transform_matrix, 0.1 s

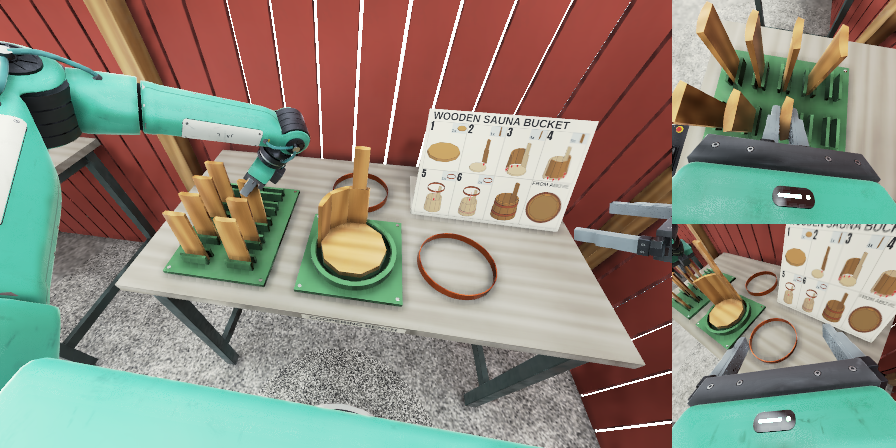R 495 -388 1064, 64 55 -54, 64 -77 -1, 110. L 610 312 951, -5 63 -77, 100 0 -7, 13. Base. Camera 131 11 1390, 66 10 -74, 15 -99 0
right matrix: 0.418 0.640 0.645 0.495 0.335 -0.768 0.545 -0.388 0.844 -0.012 -0.536 1.064; gripper: 0.110
left matrix: 0.040 0.998 -0.054 0.610 0.777 0.004 0.630 0.312 0.629 -0.067 -0.775 0.951; gripper: 0.013
base: 0.000 0.000 0.000

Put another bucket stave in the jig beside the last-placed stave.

right matrix: 0.418 0.640 0.645 0.495 0.335 -0.768 0.546 -0.388 0.845 -0.012 -0.535 1.064
left matrix: 0.048 0.998 -0.038 0.610 0.775 -0.014 0.632 0.312 0.631 -0.060 -0.774 0.977; gripper: 0.000
